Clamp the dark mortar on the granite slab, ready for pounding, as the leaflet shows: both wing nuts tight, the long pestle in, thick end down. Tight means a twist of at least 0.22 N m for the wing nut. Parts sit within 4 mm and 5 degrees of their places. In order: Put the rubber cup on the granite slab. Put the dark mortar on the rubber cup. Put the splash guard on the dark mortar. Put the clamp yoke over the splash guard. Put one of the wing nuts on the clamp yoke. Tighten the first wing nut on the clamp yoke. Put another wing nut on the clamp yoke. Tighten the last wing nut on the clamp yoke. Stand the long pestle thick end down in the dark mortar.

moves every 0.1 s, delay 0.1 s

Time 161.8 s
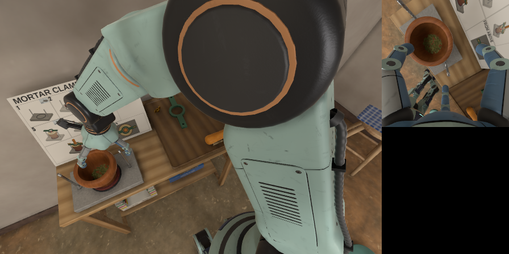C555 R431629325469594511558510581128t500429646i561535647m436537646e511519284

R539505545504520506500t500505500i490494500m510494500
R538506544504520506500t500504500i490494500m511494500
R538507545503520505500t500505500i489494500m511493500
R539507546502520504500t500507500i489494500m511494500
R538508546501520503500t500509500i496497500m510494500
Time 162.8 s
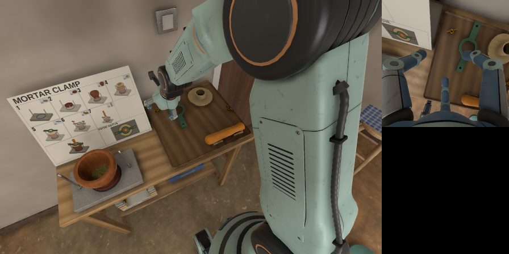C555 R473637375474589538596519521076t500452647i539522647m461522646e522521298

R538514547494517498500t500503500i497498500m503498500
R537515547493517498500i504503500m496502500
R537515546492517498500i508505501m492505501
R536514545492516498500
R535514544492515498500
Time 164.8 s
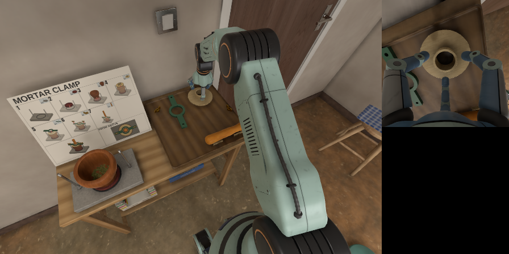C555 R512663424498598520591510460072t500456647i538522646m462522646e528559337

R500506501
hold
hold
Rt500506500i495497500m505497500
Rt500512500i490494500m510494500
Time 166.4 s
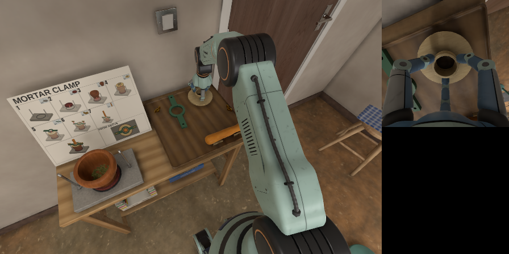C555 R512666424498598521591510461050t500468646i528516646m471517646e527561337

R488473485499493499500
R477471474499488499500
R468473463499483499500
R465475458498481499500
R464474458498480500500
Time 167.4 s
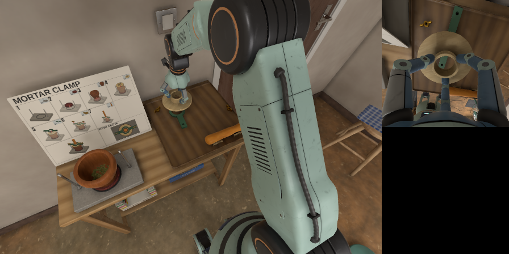C555 R482638390490598514598508518050t500468646i528517646m471517646e520532313

R462479456498476500500
R461480455499475500500
R461481455499475501500
R461483454498474501500
R460485454498474501500
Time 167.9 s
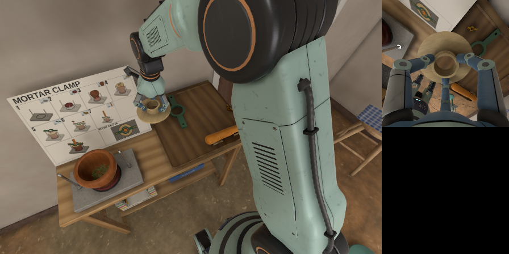C555 R461627365485599507580508559050t500468646i528517646m471517646e516524299

R460487455499474501500
R460488454499473502500
R460490454499474502500
R459490454499474502500
R459491453499473502500
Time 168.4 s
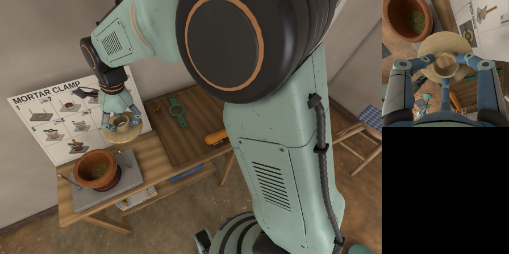C555 R439620339482598498542509590050t500468646i528517646m471517646e511522291

R460493454500474502500
R464503459500477502500
R470515466499481502500
R483528480499489501500
R494534493
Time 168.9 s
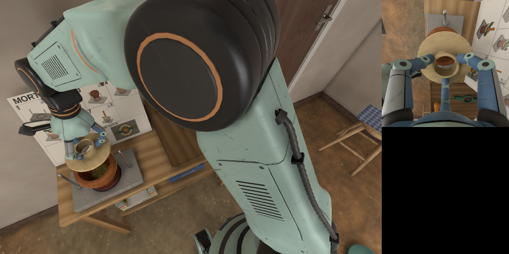C555 R419620316483598490497510599050t500468646i528517646m471517646e501525286

R499527499
R500517500
R501508500
hold
hold
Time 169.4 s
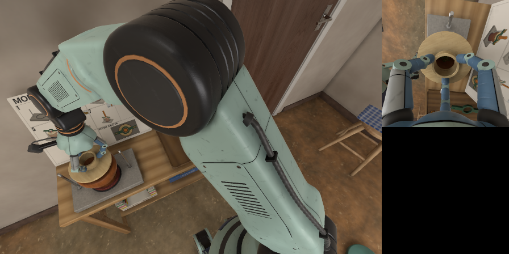C555 R417632314483598489494510599050t500468646i528517646m471517646e496529288

R499502500501500499500
R498506500502500498500m519487492
R498510500
R500511500
R501509500
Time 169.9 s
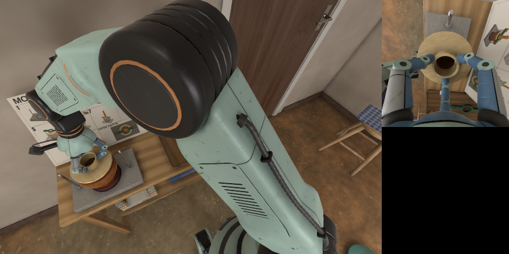C555 R416635314484598491495509599050t500468646i528517646m470517646e494530288

R500506500
hold
R500502500500500499500
hold
hold
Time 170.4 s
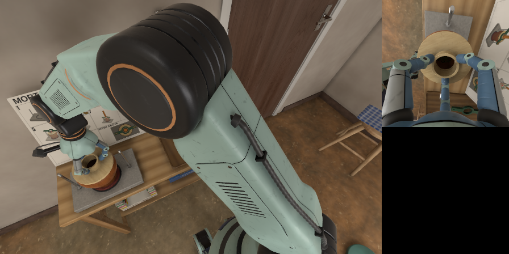C555 R416637314485598491495509599050t500467646i528516646m470517646e493531288

R500501500
R500500500t500511497i487492496m514490495
Rt500504499i495497499m505497499
Rt500499500i501500500m499501500
Rt500497500i503502500m497502500
Rt500495500i504502500m496502500
Rt500490500i509505500m492505500
Rt500492500i507504500m494503500
hold
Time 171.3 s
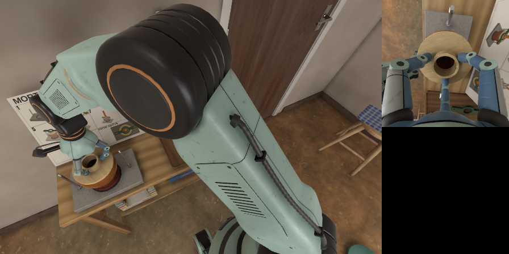C555 R417637314485598491495509599062t500461646i533519646m465520646e493531288

Rm499501500
hold
hold
R500494500
R500487500
R500477500
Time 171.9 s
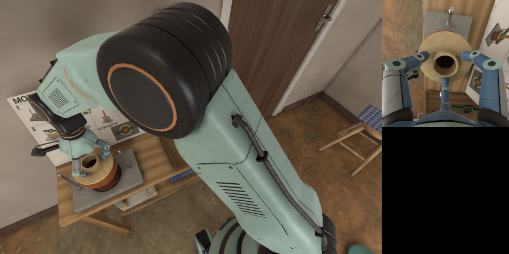C555 R417635314485598491495509599072t500456646i538522646m462522646e494531288

R501469502500500501500
R507464509502500503500
R515467518504501505500t500494500i506503500m494503500
R525482530507503508500t500486500i513507500m488507500
R533498540510505510500
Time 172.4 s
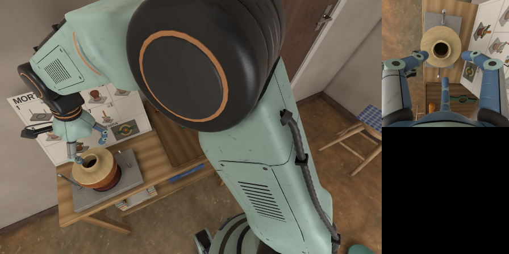C555 R421619320479598495496504600078t500453646i540523646m459523646e502524286

R536508545512506510500
R536511546513506510500i503502500
R536514545512506507500
R536516545511506504500
R534518545508505500500
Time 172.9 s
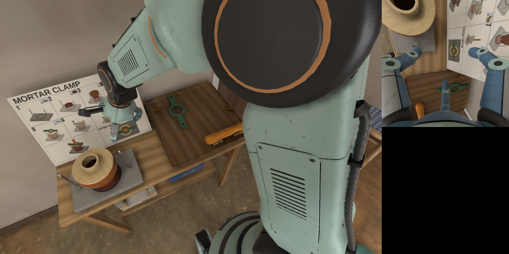C555 R440624345463591519507483598100t500442646i550529646m450529646e517518287

R534520545506505497500
R533523544503505495500
R533525544500504492500
R531527544497504490500
R530528543494504489500
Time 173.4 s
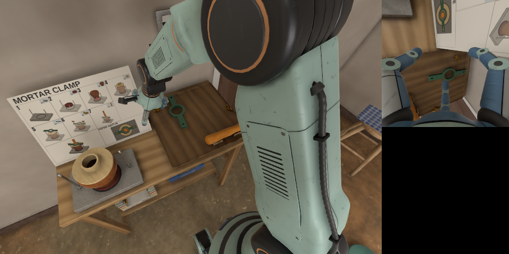C555 R459636370473593526513477596100t500442646i550529646m450529646e517522297

R530529543491503488500
R530530543490502488500
R530530542489502489500
R528528539489502491500
R522527531491501493500
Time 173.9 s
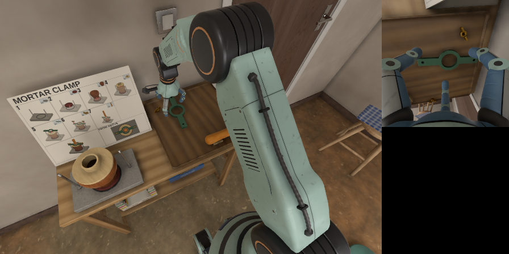C555 R476652392494599508515493599100t500442646i550529646m450529646e513541319

R515525521494500495500
R508519511
R503513504500500499500
R500506501
hold
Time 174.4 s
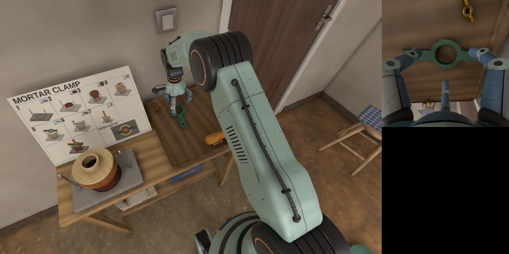C555 R483662400500600500515500599100t500442646i550529646m450529646e513557331

hold
hold
R499506500500501500500
R499512500
R499519501
R499522501500501501500
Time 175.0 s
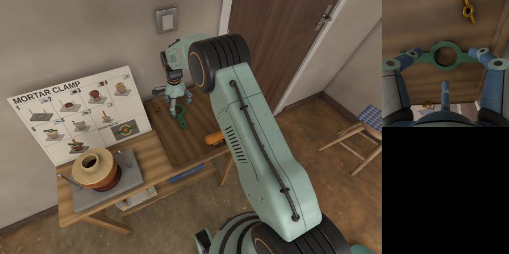C555 R482665400500600500516500599100t500442646i550529646m450529646e512559331

R499519501
R500511500
R500506500
hold
hold
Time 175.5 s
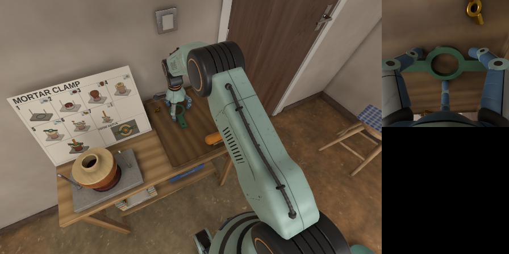C555 R482673401499600500516500599100t500442646i550529646m450528646e511564333

Rt500508500i494497500m506497500
Rt500514500i489494500m511494500
Ri489494500m512494500
Rt500510500i490494500m511494500
Rt500500501i498499500m502499500
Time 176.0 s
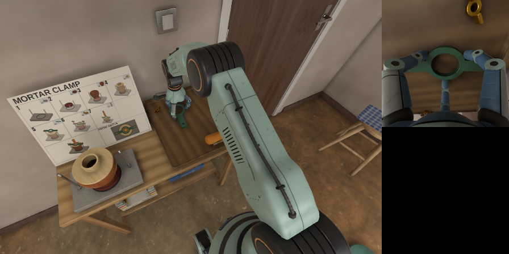C555 R482673401500600500516500599079t500454646i541524646m458524646e511564333

Rt500506499i492495499m509495499
Rt500513497i484490496m518490497
Rt500516497i480489496m521488496
hold
Rt500514497i481489496
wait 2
R500495500
R500487500
R500473500
R500462499
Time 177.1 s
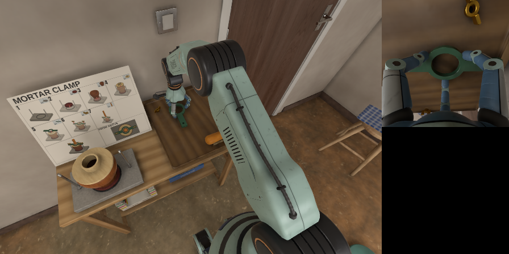C555 R482671401499600500516500599075t500456646i539522646m459523646e512562333

R499454499
R498452497499498500500
R496452491499496499500
R492454483500493499500
R486460471500487500500
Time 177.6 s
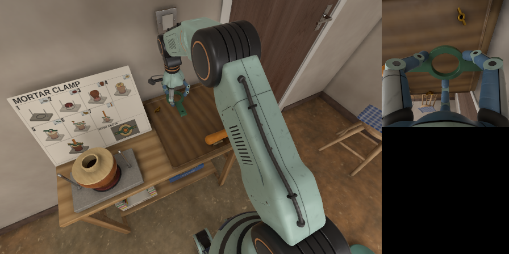C555 R481647398500600500513500599075t500456646i539522646m459524646e514549326

R481467459499482500500
R478477451499478500500
R474485445499475500500
R472490444499474500500
R470493445499473500500
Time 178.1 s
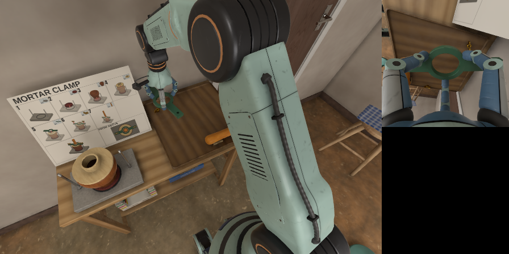C555 R470631376500600500478500598075t500456646i539522646m459524646e513532309

R465493447499471500500
R462493450499470500500
R458495452499469500500
R455495455499469501500
R452496459499470501500
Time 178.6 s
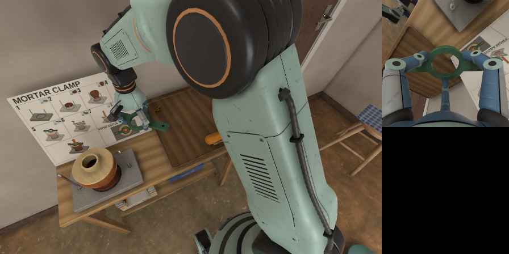C555 R450627347500600500430500571075t500455646i539522646m459524646e508526296

R449496462500471501500
R449497465500472501500
R451498467500473501500
R458502473500478501500
R468506479500484501500
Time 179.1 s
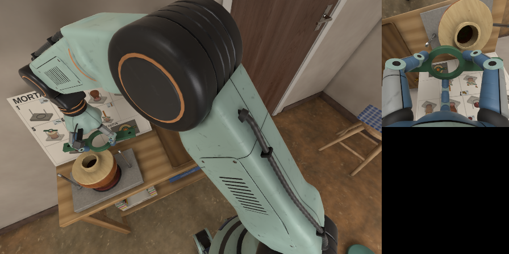C555 R423626327500600500403500523075t500456646i539522646m459524646e494531289

R483510488499491501500
R494511496499496501500
R499506499i480491495m519488496
R500502500
hold
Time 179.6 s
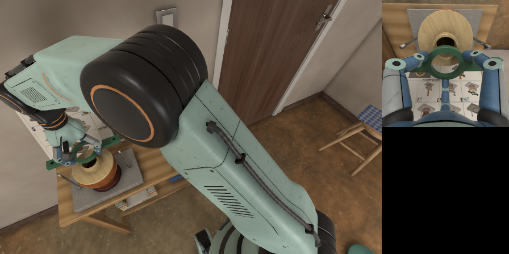C555 R413630320499600499400499506075t500456646i539523646m459523646e488536288

hold
hold
R502499497
R504499493501501500500i482489496
R506499489
R507500486501501500500
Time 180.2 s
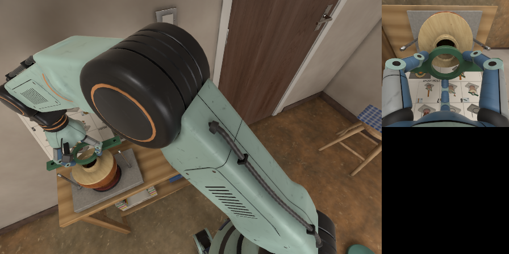C555 R414630319499600500400499507075t500456646i539523646m459523646e488535287

R506500487
R504499491500501499500
hold
R500500499
R500503500
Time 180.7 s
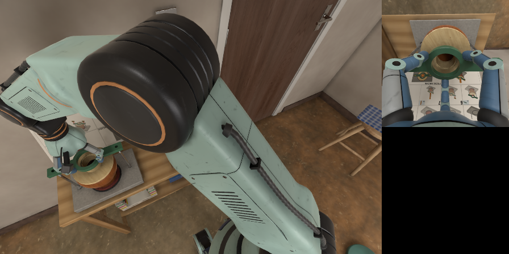C555 R417630314500600501400500509075t500455646i539523646m459523646e490532285

R501506500
R501510500
R500511500
R500510500
R500508500
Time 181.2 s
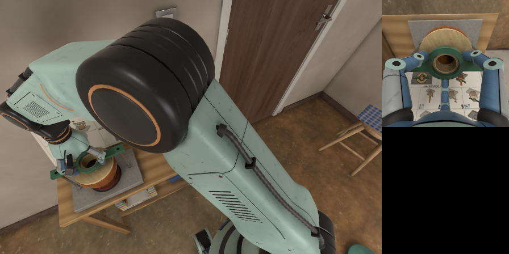C555 R417635314500600500400500509075t500455646i539522646m459523646e489533285

R500504500
hold
hold
R500502500
R500504500
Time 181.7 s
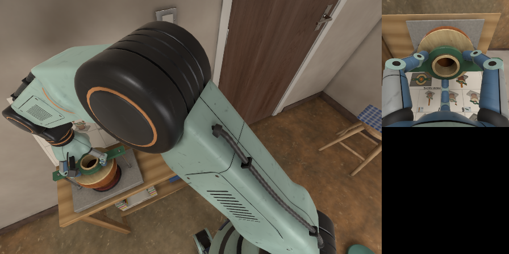C555 R417637314500600500400500509075t500455646i539522646m459523646e488534286

R500505500
R500506500
R500505500
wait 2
R500500500
R500498500
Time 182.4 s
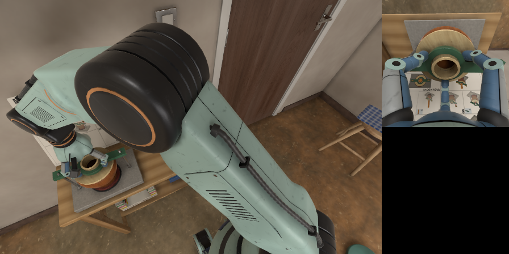C555 R417639314499600500400499509075t500455646i539522646m459523646e488534286

R500498500501500497500
R499498500502499496500
hold
R500499500501500499500
R501501500
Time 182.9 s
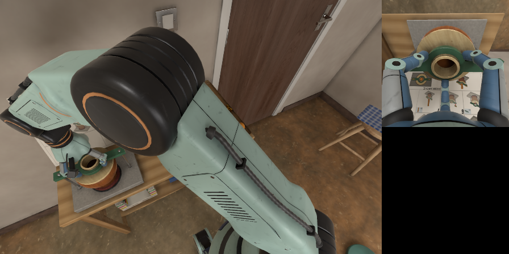C555 R417638314503600502400502508075t500455646i539522646m459523646e487535286

R500503500500500499500
R500503500
R500503500
hold
hold
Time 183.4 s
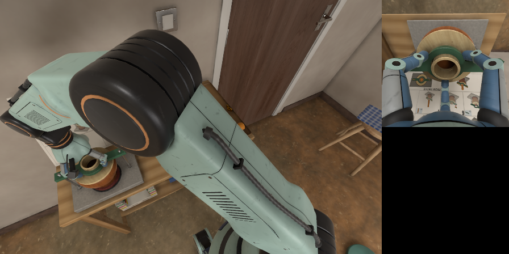C555 R417639314503600502400503508075t500455646i539522646m459523646e486536286

hold
R500501500
R501500500t500511498i486493497m515492497
Rt500504500i495498500m505497500
Rt500499500i501500500m499500500
R500500500500500500500t500497500i503501500m497501500
Rt500495500i504502500m496502500
Rt500489500i510506500m492506500
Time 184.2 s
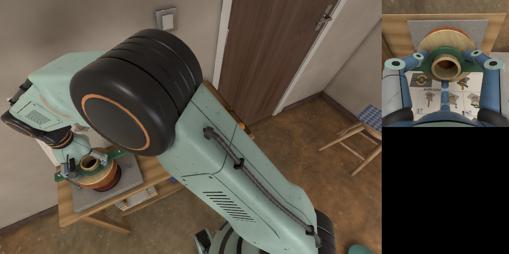C555 R417639314503600502400503508079t500453646i541523646m457524646e486536286

Rt500491500i510506500m494504500
Rt500495500i510506500m497502500
hold
Rm501500500
hold
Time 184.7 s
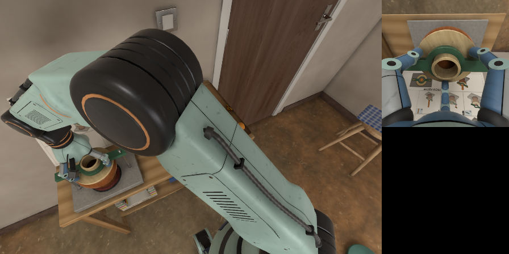C555 R417639314503600502400503508100t500444647i552530646m450528646e486536286

Ri500501500
Ri499500501
hold
Ri498499501
Ri497499500
R500496501
R500489501i496498500
R502480506501499502500
R506474513503498505500t500505500i495497500m506497500
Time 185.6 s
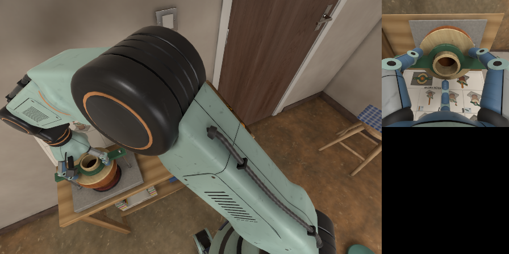C555 R417636314503600502400503508098t500444647i549529647m451528646e487535285

R514476527506497509500t500511500i490494500m511494500
R521482541508495513500i490494500m511494500
R524484548511494515500t500508500i490494500m510494500
R525485550514494514500t500511500i490494500m510494500
R525486551514494510500t500511500i490494500m510494500
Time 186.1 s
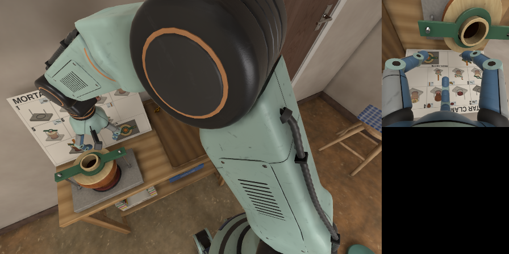C555 R426624334481597516402481498071t500456647i537522647m464521647e503524286

R525486551513493506500t500512500i489494500m510494500
R525488553510492502500t500512500i489494500m510494500
R524489554507493497500t500503500i498499500m501499500
R523491554503492492500t500506499i493495498m507496498
R523493554499491489500t500505500i496497500m504498500
